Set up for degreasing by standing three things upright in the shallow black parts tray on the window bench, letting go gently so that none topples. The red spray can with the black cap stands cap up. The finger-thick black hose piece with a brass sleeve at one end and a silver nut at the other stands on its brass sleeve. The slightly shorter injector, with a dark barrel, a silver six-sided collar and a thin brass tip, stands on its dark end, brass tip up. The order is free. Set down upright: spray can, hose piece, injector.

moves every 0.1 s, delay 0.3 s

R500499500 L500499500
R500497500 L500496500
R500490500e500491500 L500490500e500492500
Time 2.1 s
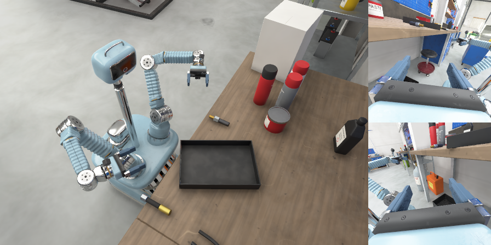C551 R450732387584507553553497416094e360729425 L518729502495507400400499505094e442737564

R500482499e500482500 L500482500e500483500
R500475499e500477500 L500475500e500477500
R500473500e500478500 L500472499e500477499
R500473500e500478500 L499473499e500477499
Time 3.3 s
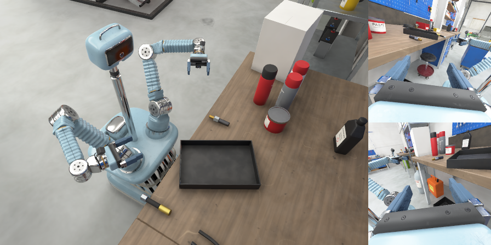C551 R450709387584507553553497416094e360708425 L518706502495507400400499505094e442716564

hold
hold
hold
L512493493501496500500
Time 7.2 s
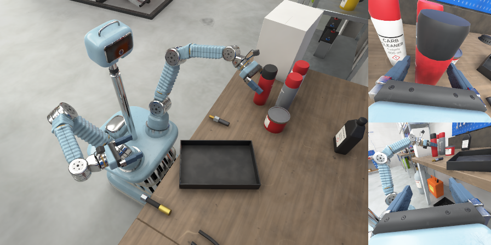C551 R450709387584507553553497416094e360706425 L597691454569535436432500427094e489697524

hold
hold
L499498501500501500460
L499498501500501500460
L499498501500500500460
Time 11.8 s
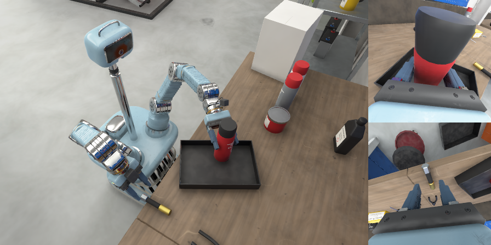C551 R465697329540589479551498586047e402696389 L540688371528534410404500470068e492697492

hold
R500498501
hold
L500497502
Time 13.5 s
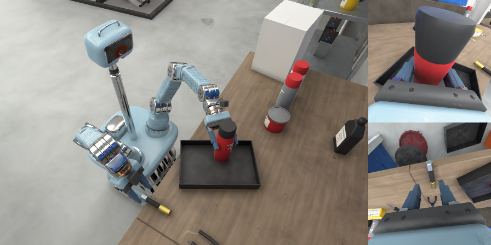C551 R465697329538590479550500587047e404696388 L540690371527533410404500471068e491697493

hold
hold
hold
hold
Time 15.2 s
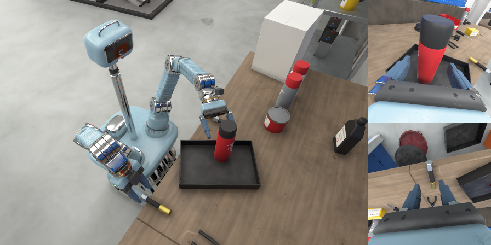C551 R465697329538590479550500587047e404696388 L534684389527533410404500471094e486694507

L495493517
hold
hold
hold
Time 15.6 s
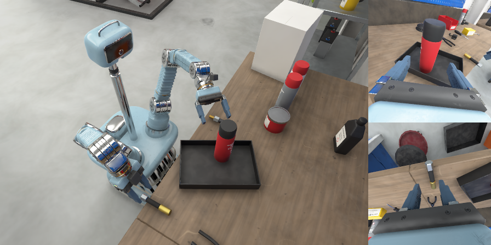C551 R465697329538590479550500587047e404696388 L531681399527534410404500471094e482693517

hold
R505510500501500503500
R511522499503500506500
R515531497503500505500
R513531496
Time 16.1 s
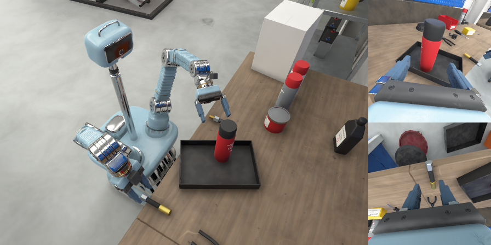C551 R465698329538590479550500587047e404696388 L531681399527534410404500471094e482693517

R509525496 L499498502
R506517497
R503508499
L499499501
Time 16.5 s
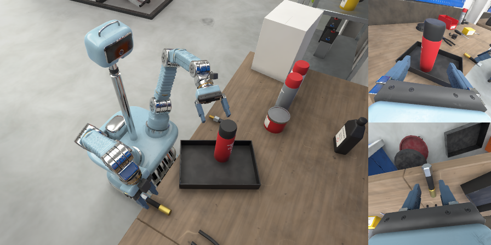C551 R471710327533593481550500587047e404696388 L531681399527534410404500471094e482693517

hold
hold
hold
hold
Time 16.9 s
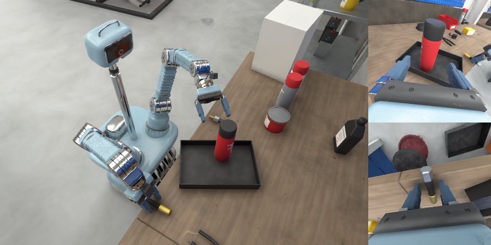C551 R472714326533593481550500587047e403696388 L531681399527534410404500471094e482693517

hold
R499497502
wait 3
R500498501500500500460
R500498501500500500460
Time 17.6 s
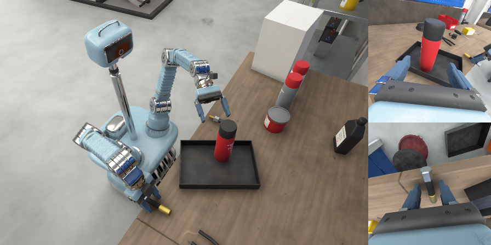C551 R472714327533593481550500587047e403696388 L531681399527534410404500471094e482693517

R499498501500500500460
R499498501
hold
hold
R500492501
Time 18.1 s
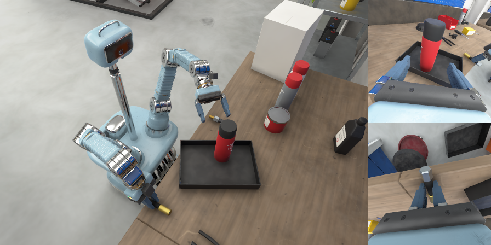C551 R472713327533593482550500587017e403696388 L531681399527534410404500471094e482693517

R500480501499500499500
R501469501498500496500
R501465501496500494500
R501472500496500494500
R500485500
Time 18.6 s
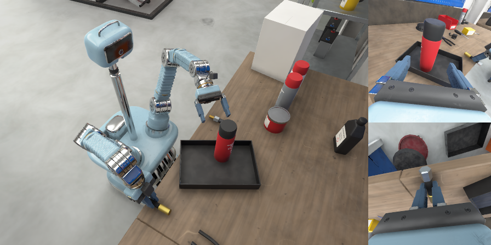C551 R472709326534592481550500587017e406696387 L531681399527534410404500471094e482693517

R500494500
hold
hold
R501497502502506496500 L500498504504501494462
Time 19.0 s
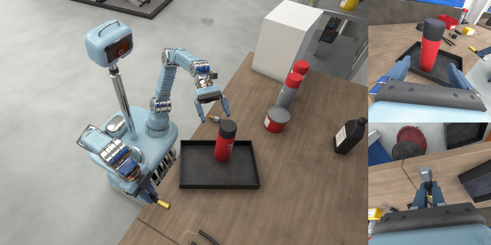C551 R473700326539589478550500587017e407697386 L531681399527534410404500471094e482693517

R503495503504513492500 L500499506508502487500
R505493504508520488500 L500499509513503480500
R506491505511524485500 L500499510516504476500
R507491505513526483500 L500499511519506474500
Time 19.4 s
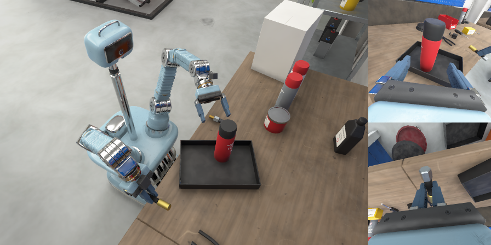C551 R473700326541588477554496584017e406696387 L532681399528536411404507472083e482693517

R507491505514526483500 L500500512521507474500
R507490505515525482500 L500500512521508475500
R506490505516525482500 L500499512521509476500
R506490506518525482500 L500499513523511477500
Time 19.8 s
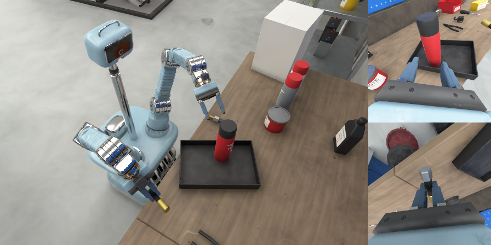C551 R476697328552582475578467554017e402696390 L532681404537547420413548488056e482693515

R507491506518523483500 L500500513523511478500
R508491506519522483500 L500502512523512479500
R508491507520522482500 L500503513524513480500
R509490509521521482500 L500504513525515482500
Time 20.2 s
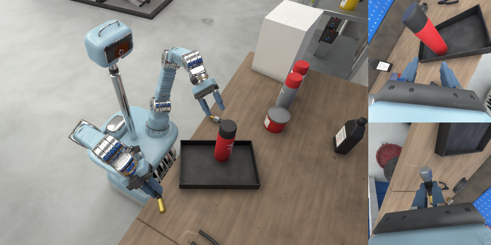C551 R479694330561575474579442520017e397695393 L532681408542556429431571515056e482693511

R511490510522520482500 L499505513525516483500
R513490512523519482500 L499507513524516484500
R515491514524519482500 L499508514524517485500
R517491516525518483500 L499509514525518487500
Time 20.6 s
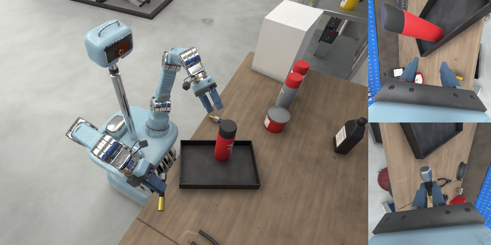C551 R483691332571566475562425477017e394695395 L532683413546566441459575552056e483693506

R519490517525517483500 L499510514525519489500
R521490519526515483500 L498511513525520490500
R522491521527514484500 L498511514524522491500
R524491523527513484500 L498512514524523493500
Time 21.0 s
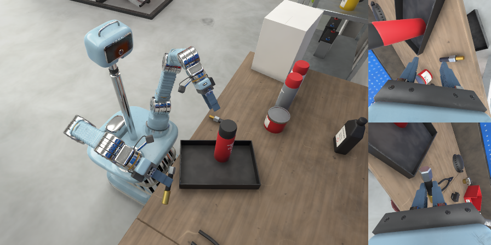C551 R490688338579556476533429438017e391695398 L532687418547575454489556582056e483693503

R525491524527513484500 L499513514523523495500
R525491524528512484500 L498511512521522496500
R524492523527510486500 L498509511518519497500
R520495520524507488500 L498507509514515498500
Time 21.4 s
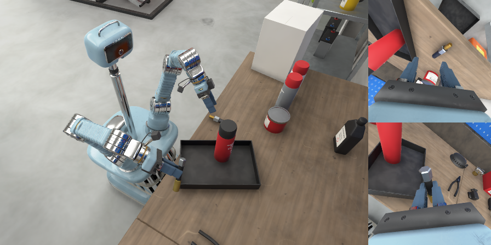C551 R499686346586546480504454411017e391695400 L531692423544583467523525594056e484694501

R515500515518505491500 L499505507509511499500
R509512510512504494500 L499502504505506500500
R506524507507502496500
R502527504504501498500
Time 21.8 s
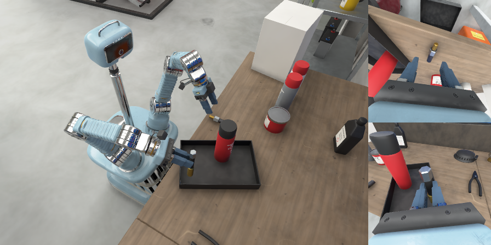C551 R509684354591537483486490402017e391694401 L531696427540588476547502588056e485694500

R500522502
R499511501
hold
R499499501
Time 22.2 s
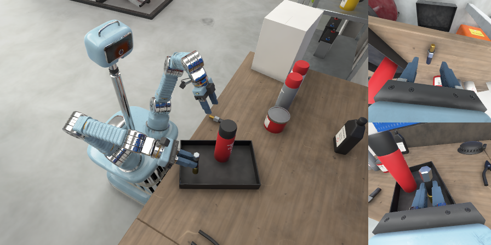C551 R511693356593534484483500402017e388695403 L531697427539589478550500587056e486694499

hold
hold
hold
R500500501
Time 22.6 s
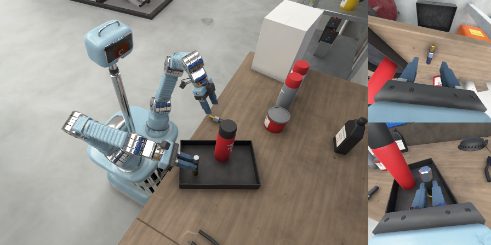C551 R511696356593534484483500402017e388695403 L531697427539589478550500587056e486694499

R500501501
R499502501
R499502501
R499502501
R500498501
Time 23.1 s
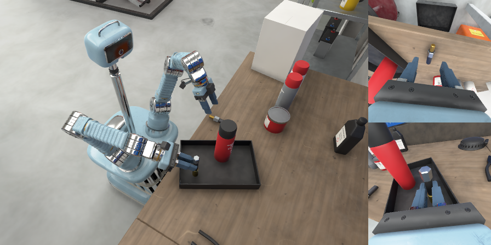C551 R511697356593534484483500402017e388695403 L531697427539589478550500587056e486694499

R500498501
hold
hold
hold
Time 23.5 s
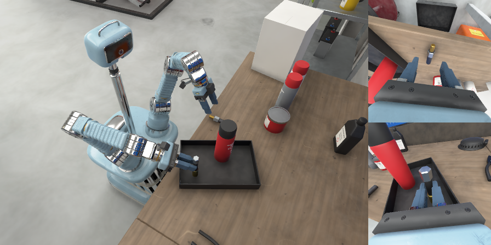C551 R511697356593534484483500402017e388695403 L531697427539589478549500587056e486694499

hold
R500498501500500500530
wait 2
R499499501
hold
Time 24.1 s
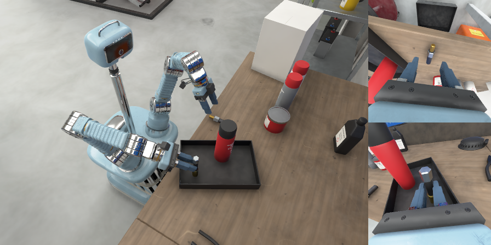C551 R511697356593534484483500402035e388695403 L531697427539589478550500587056e486694499

hold
R497497502
R486493504
R473489505
R460486504
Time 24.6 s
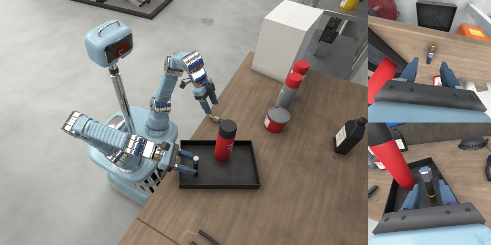C551 R511697356593534484483500402047e388695403 L531697427539589478550500587056e486694499

R453486501
R450488496
R450491492
R452493489
